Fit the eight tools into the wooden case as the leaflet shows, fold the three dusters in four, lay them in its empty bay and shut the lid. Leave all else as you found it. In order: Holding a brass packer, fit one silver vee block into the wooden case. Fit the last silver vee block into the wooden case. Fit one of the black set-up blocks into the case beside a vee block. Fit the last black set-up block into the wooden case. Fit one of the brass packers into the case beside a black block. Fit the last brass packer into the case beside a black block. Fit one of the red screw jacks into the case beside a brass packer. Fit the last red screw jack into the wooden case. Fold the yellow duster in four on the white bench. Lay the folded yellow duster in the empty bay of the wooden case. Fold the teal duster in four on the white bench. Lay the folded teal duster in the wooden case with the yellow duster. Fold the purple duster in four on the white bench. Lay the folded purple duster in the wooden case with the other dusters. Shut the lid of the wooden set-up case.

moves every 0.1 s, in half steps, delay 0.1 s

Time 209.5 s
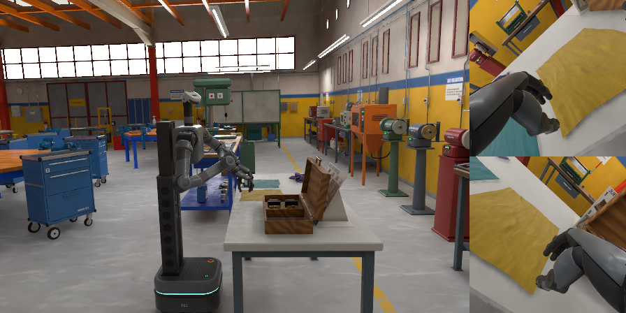C508 R512636806501600500600499498042t517517623i526576624m506576624r487540567e416609754 L515636868502600500401501510042t517482624i526424625m506424625r487460566e465580958

R500518500 L500520500e500502500
R500510500 L500512500
R500506500
hold
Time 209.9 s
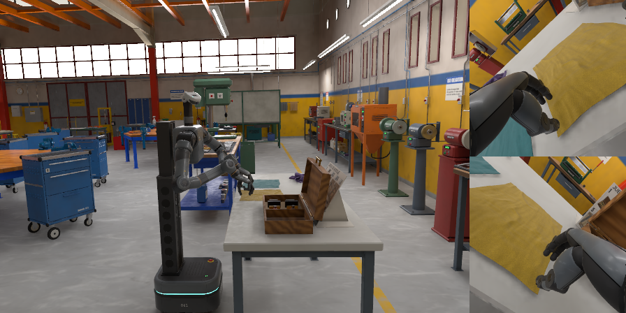C508 R512640806502600500600498498042t517517623i526576624m506576624r487540567e415609754 L515640868502600500401502510042t517482624i526424625m506424625r487460566e465581958

hold
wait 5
R500502500 L500502497
R500506500 L500506497
R500510500 L500510500
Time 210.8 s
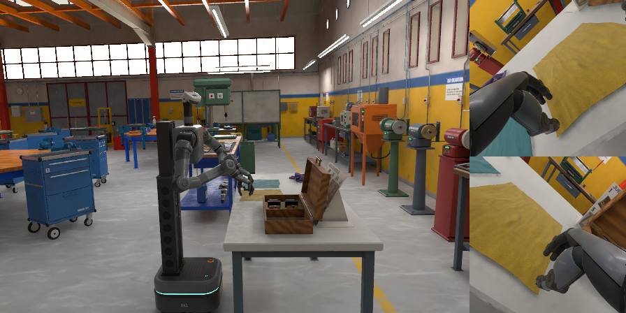C508 R512640806502600500600498498042t517517623i526576624m506576624r487540567e415609754 L515641868501600500401501510042t517482624i526424625m506424625r487460566e465581958

R500514500 L500514500
R498518501 L500514497
R498518501 L500514497
R500518500 L500514497
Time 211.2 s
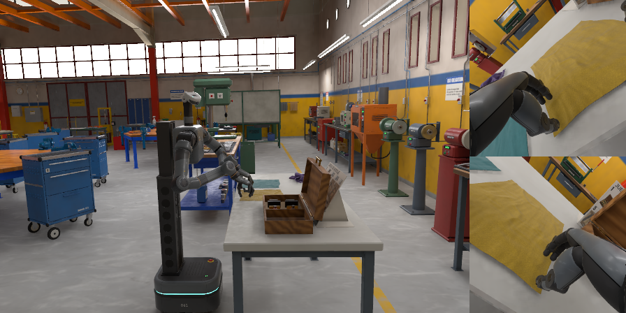C508 R511644806501600500600499498042t517517623i526576624m506576624r487540567e414609754 L515644867501600500401501510042t517482624i526424625m506424625r487460566e465583957

R501516502 L499514498
R500512500 L499512498
R500508500500502500500 L499508498
hold
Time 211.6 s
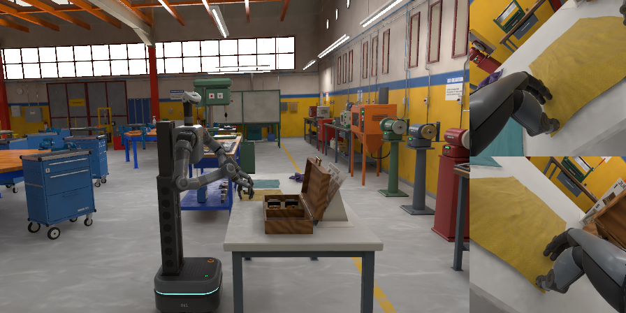C508 R511647806501600500600499498042t517517623i526576624m506576624r487540567e413609755 L515646867501600500401501510042t517482624i526424625m506424625r487460566e464584956

hold
hold
R500502500 L500502500
L500504500
R500502500
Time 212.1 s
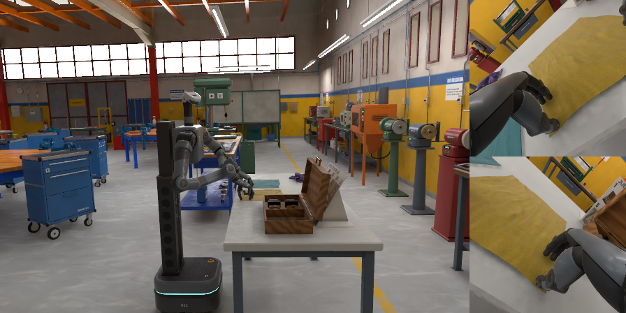C508 R512648806501600500600499497042t517517623i526576624m506576624r487540567e413610755 L514647867502600500401501510042t517482624i526424625m506424625r487460566e464585956

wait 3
R500502500 L500502500
R500504500 L500504500
hold
hold
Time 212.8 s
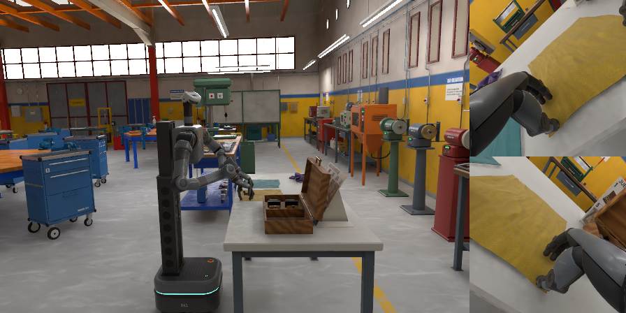C508 R512648806502600500600498497042t517517623i526576624m506576624r487540567e413610755 L514647867501600500401501510042t516482624i526424625m506424625r487460566e464585956

R500504500 L500506500t501501500
R500506500 L500508500
hold
Li500500499
hold
Rt500500501
R502506499t500502500i500498500m500498500 Lt501498500i500501500m500502500
Rt501510499i500496500m500496499r500500499 L503506500t501491499i500504500m500504499r500500499
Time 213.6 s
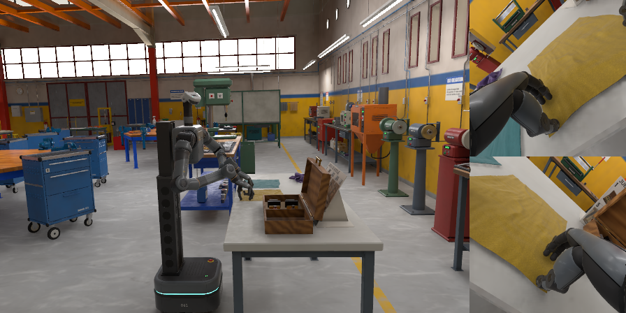C508 R511648806501600500600499497042t517518624i526576624m506576624r487540567e413610755 L514647867501600500401501510042t516482623i526424624m506424624r487460566e464585956

R504504499t500503500i500498500m500498500 Lt502481497i499509499m500509498r500500497
R507504499t500503500i500499500m500499500 L506504501t502473494i499512498m500512497
R507504499t501509498i500495499m500495499r500500498 L507504499t502477494i499512498m500511497r500500497
R506504498t500502500i500497500m500496500r500500501 L507502499i499510498m500509498r500500497
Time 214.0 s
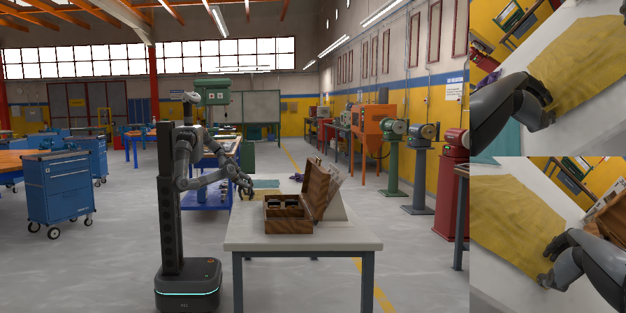C508 R512648806501600500600499497035t517521623i526573624m506574624r487540566e414610756 L515648867501600500401501510011t518462620i525434623m506434622r487460564e464585956

R506504498t500505500m500498500r500499500 L504502499t500497500m500505500
R506502498t500497501m500500501r500500501 L504500499t499504502i500501500m500502501r500500497
R504502499t500502501i500496501m500496501 L504500499t499506503i500500501m500500502
R506504501i500496500 L507502499t499508503i500498502m500498502r500499500
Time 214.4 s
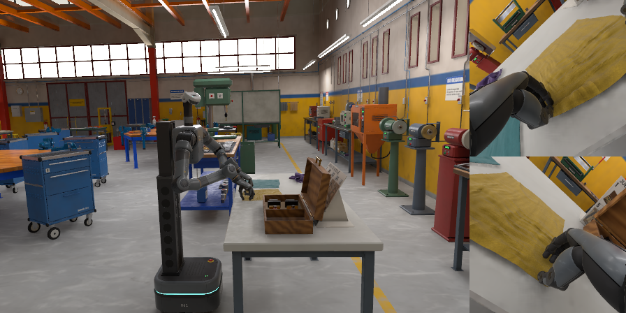C508 R513648806501600500600499497028t517525623i526570624m506570624r487540566e415610756 L516648867502600500401501510000t518457619i525441622m506440622r487460560e465585955

R506504501t500502500i500499500m500499500 Lt499509504i500497502m500497502r500500504
R506504498t501514497i500494498m500494498r500500498 L504502499t499510503i500496502m500496502r500500506
R506504498t502523493i499490497m500490496r500500497 L506502501t499506502i500498501m500499501r500500506
R507504499t502525491i499488496m500488495r500500497 L507504499t500499500m500502500r500500503
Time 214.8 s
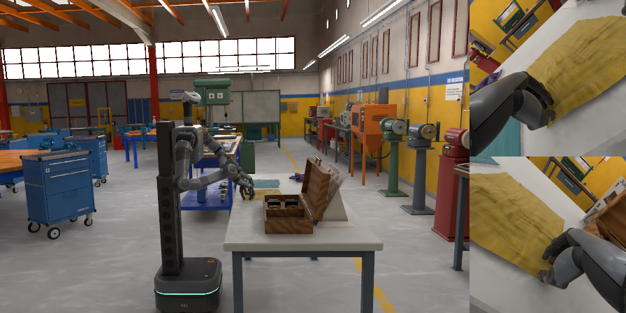C508 R514648806501600500600499497009t518537621i525562623m506562623r487540565e416610756 L517647866502600500401502510012t517466623i525438624m506437624r487460565e465585955

Rt501514495i499492498m500493497r500500497 L506504501t501491498i500503499m500505498r500500499
R506500501t499486504i501507502m500501503r500500503e505496493 L506504501t502483495i499507498m500508497r500500497
Rt499492503i500504501m500503502r500500503e508496494 Lt503479492i499510497m500510496
R504500499t500503500i500498500m500498500r500500501 L504502499i499509497r500500497
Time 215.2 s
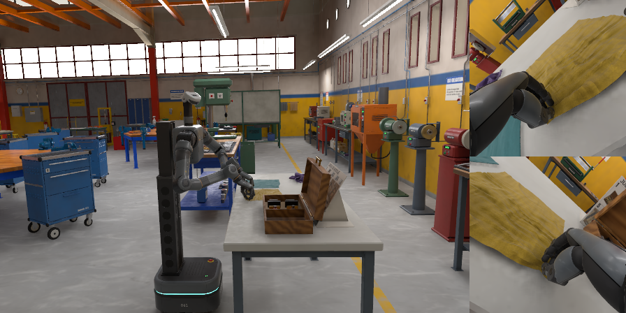C508 R515648806502600500600498497004t518540621i525561623m506559623r487540565e416610756 L518647866502600500401502510000t518457620i525442623m506443622r487460564e466585955

R504500499t502518493i499490497m500492496r500500497 L504502499t502486494m500507497r500500497
R504500499t502519492i499490497 L504502499t502485494i499509497
R506500501t502513495i499492498m500493498r500500497 L506502501r500500497
Rr500500497 Li499510496m500507497
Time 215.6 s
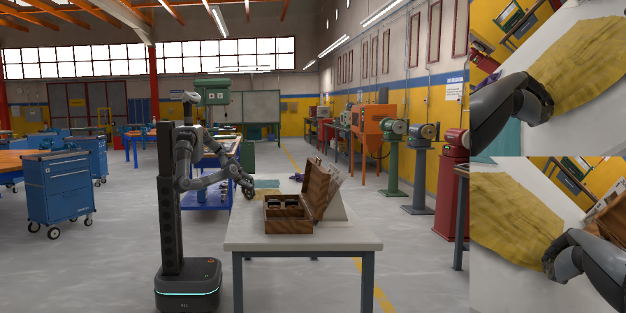C508 R516648806501600500600499497000t518548618i524557622m506555621r487540563e417610755 L519647866502600500401502510000t518455620i525442624m506445622r487460561e466585954

Rm500494498 Lt502485493i499511496m500508497r500499497
Rt501510496i499491497m500493497r500500497
Lr500499498
Rm500493497r500501497 L500504500t502484493r500499499
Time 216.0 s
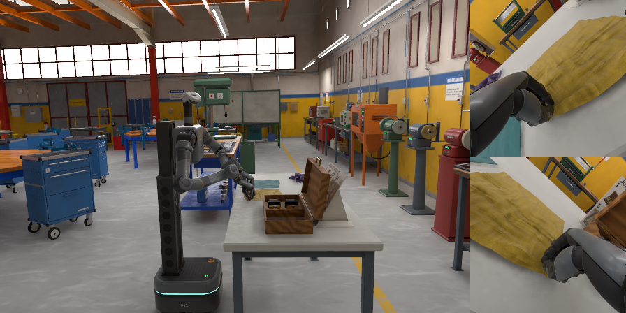C508 R516648806502600500600498497000t518549619i524557623m506555622r487540559e418610755 L519647866502600500401502510000t518455621i525442624m506446622r487459558e466585954

Rt501511495i499490497m500492497 Li499511496r500499499
Lr500499499
R502498499t501512495m500492496r500501499 L501500502i499512496
R502494499i499490496m500492496r500502499 L501496502m500508496
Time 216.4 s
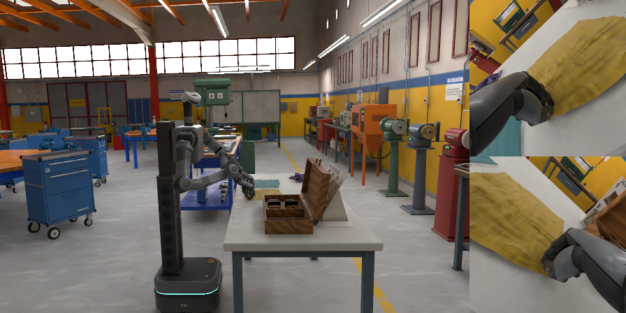C508 R516648806502600500600498497000t518549619i524557624m506554623r487541557e418610755 L519647866502600500401502510000t518455621i525442624m506446622r486457556e466585954

R504486499t502513494 L503488500t502483492e507490502
R504478499i499489496m500491496 L504480499i499511496
R504474499 L504476499m500507497
R503474500 L504474499i499511496
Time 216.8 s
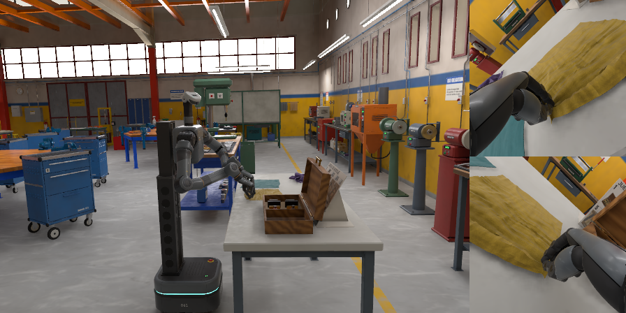C508 R517645806501600500600499497000t518549619i524557624m506553623r486543556e419610755 L520644866501600500401501510000t517451620i524444624m506450621r486457556e467583955

R504474502i499488495m500491495 L504474499
R506476501t502514493 L506474501
R504476499 L506474501t502486493i499512495m500505498
R504476499 L504476499
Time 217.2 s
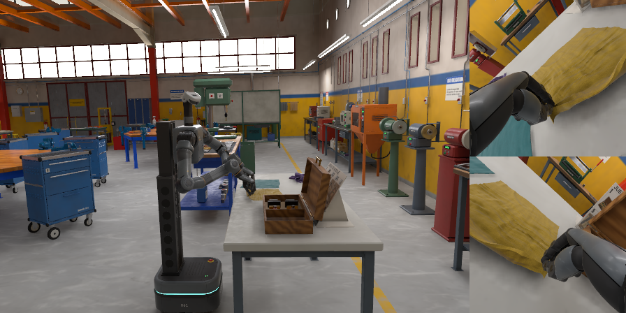C508 R518639806501600500600499497000t518549620i524557624m506553623r486543556e421610755 L521639866502600500401502510000t517451620i524444624m506450621r486457556e468581955

R504482499 L503482498
R503490500 L503488500
hold
R500498500
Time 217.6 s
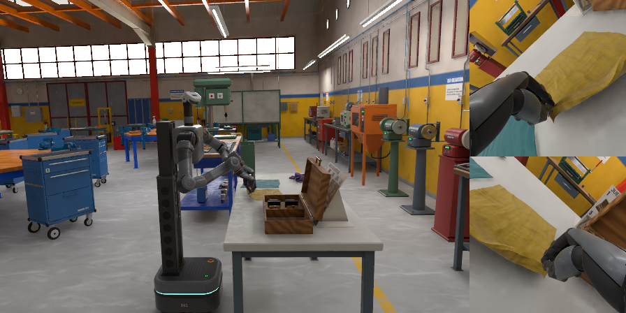C508 R519636806502600500600498497000t518549620i524557624m506553623r486543556e423610755 L522635866502600500401501510000t517452620i524444624m506451621r486457556e469580956

hold
hold
R503496500 L504498499
R508494501 L507494499
R517488502 L514488499
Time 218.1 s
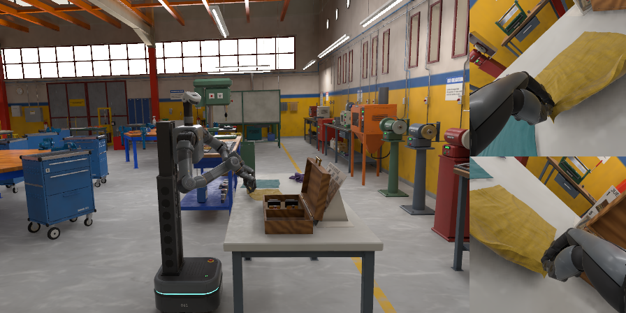C508 R519635806502600500600498497000t518549620i524557624m506553623r486543556e424610755 L522635866502600500401502510000t517452620i524444624m506451621r486457556e469580955

R524482501 L520482499
R530478499 L527478499e516484498
R534474498 L530474499e519482498
R536472500 L530474499
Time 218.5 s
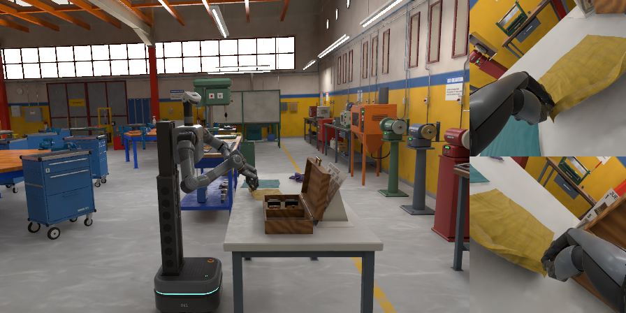C508 R524632806501600500600499497000t518549620i524557624m506553623r486543556e429610756 L526632866501600500401501510000t517452620i524444624m506451621r486457556e472578955

R537474501 L530474499
R537478501 L533476499
R536482500 L533482499
R537490499 L534490498
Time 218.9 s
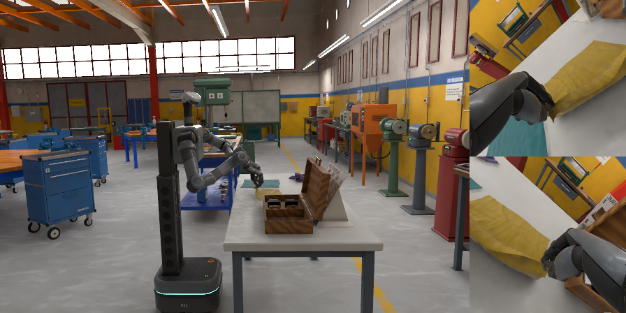C508 R533626806501600500600499497000t518549620i524557624m506553623r486543556e440609758 L534626866501600500401501510000t517452620i524444624m506451621r486457556e476575953

R540498499 L537498499
R541508500 L538510500
R541514500 L538514500499500498500
R541516500 L538516500
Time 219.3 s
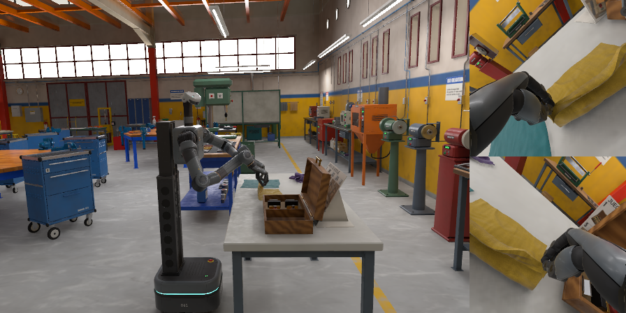C508 R541626806501600500600499497000t518549620i524557624m506553623r486543556e445608759 L541626865501600500401501510000t517452620i524444624m506451621r486457556e478575951

R540516499 L540516499e514498486
R540516499 L538518500
R538518500 L537518499
R536518500 L533520499
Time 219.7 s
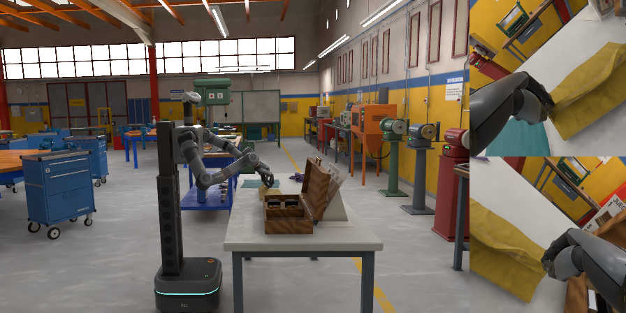C508 R549630806501600500600499497000t518549620i524557624m506553623r486543556e450607762 L549629865502600500401502510000t517452620i524444624m506451621r486457556e480575948

R531520501 L531520501
R528522500 L528520500
R527524499 L527522499
R527522499 L526524497
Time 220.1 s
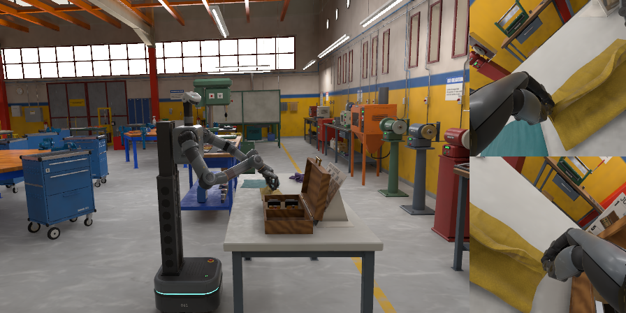C508 R557635806501600500600499497000t518549620i524557624m506553623r486543556e454606764 L556634865502600500401502510000t517452620i524444624m506451621r486457556e482577945

R527522499 L526524500
R526524500e515492503 L524524498
R526522500 L526522500
R523520500 L523520500
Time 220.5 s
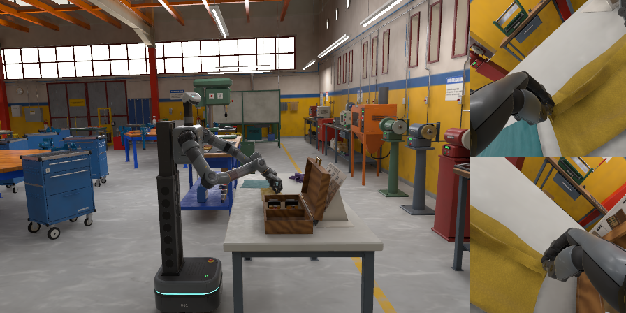C508 R563640806501600500600499497000t518549620i524557624m506553623r486543556e459605766 L563640865502600500401502510000t517452620i524444624m506451621r486457556e484580940

R520518499 L518518501
R513512500 L513512500
R508506501 L507506499
L503502500
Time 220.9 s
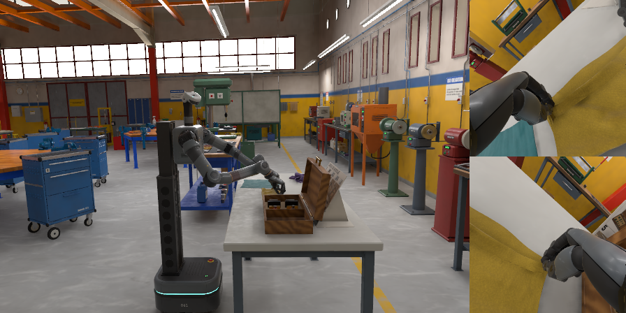C508 R567644806501600500600499497000t518549620i524557624m506553623r486543556e461604767 L566643865502600500401502510000t517452620i524444624m506451621r486457556e485580938

R502500499
L500500500
hold
R500500500t502513494
Rt501505497i500494497m500497497r500499502 L500500500t501494497i500506497m500499499r500501502
Rt499490502i500503500m500507500r500499505 Lt500510502i500496500m500489502r500501505
R500500500t499479504i501510501m500514501r500497508 Lt500521504i501490501m500483504r500502509
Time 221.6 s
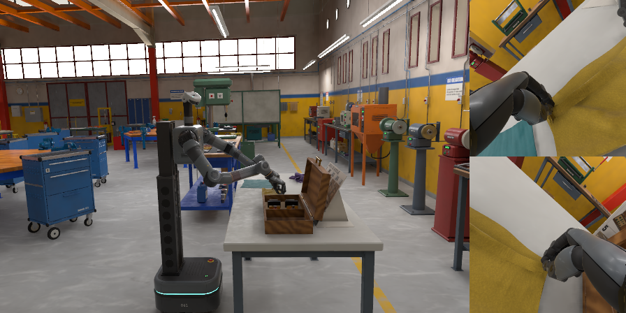C508 R567644806501600500600499497000t518549620i524557624m506553623r486543556e461604768 L567644865502600500401502510000t517452620i524444624m506451621r486458556e485581938

Rt499478504i501510501m500515502r500499506 Lt499523504i501490501m500483504r500501508
Rm500509501r500499505 Lt499515503
Rt500494501r500500503 L500500500t500506500m500496500
R500500500 Lr500500501
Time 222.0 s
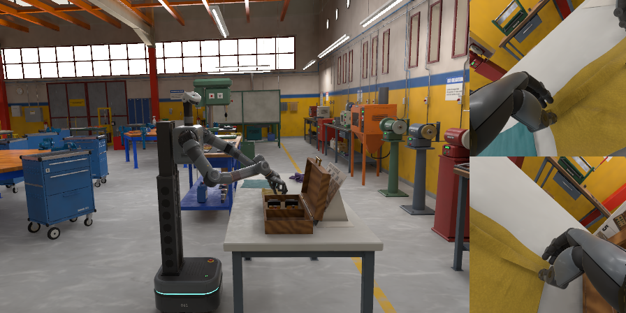C508 R567644806501600500600499497023t517528623i525567625m506567624r487541564e461604768 L567644865502600500401502510023t517473624i525434625m506433625r487459566e485581938

hold
hold
hold
R502500499 L502500499
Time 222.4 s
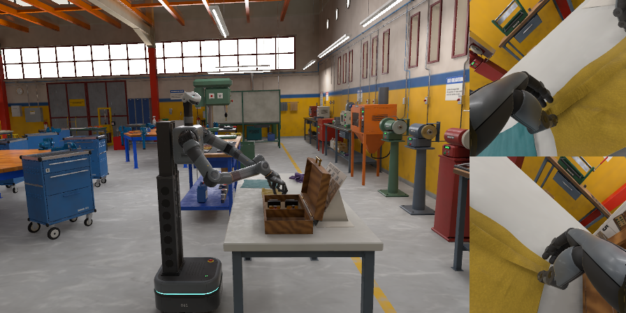C508 R567644806501600500600499497025t517526624i525567625m506568624r487541566e461604768 L567644865502600500401502510025t517474623i525433625m506432624r487459566e485581938

R503500500 L504502499
R504502499
R504502499 L503502500
R503498500 L504498499
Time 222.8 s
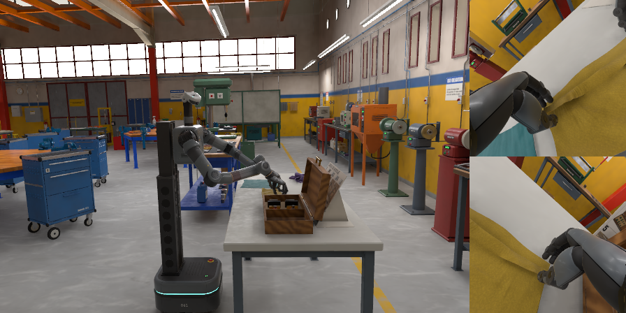C508 R568645805501600500600499497025t517526624i525567625m506568624r487541566e462604768 L568644865502600500401502510025t517474623i525433625m506432624r487459567e485581937

R504494502t500498500i500502500m500501501 L506494501t500503500i500497499m500497500
R506488501t500493500i501507500m500507501 L506486501t500509500i501491499m500492500
R504480499t500492500i501508500m500508500 L506478501i501492500
R506472498 L506472498e510482503
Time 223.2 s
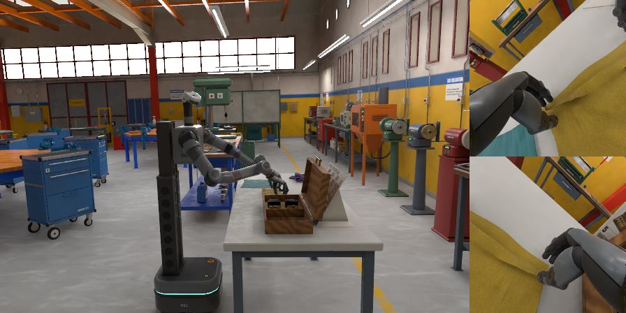C508 R569643806501600500600499497029t517524624i526570625m506570625r487541566e462603768 L569643865502600500401502510031t517477623i526430624m506429624r487459567e486580937

R507466499 L506468498
R506464501 L504466499
R500466500t500499500 L501464502
R491464502 L494462502
